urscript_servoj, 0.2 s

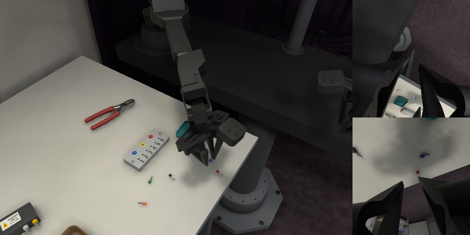R joints 47 52 47 12 66 -37, 461 9 857, 5 32 -95, -99 17 1, 27. L joints 45 -10 125 9 62 -29, 247 245 939, -5 -13 -99, 94 33 -9, 27. Camera 846 181 1433, -57 -41 -71, -58 82 -1
servoj([0.8135, 0.9101, 0.8176, 0.2040, 1.1488, -0.6460]) # right
rq_move(149) # right
servoj([0.7850, -0.1731, 2.1740, 0.1489, 1.0870, -0.5143]) # left
rq_move(151) # left

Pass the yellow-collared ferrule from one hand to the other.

servoj([0.7522, 0.9332, 0.7466, 0.1698, 1.2432, -0.6423]) # right
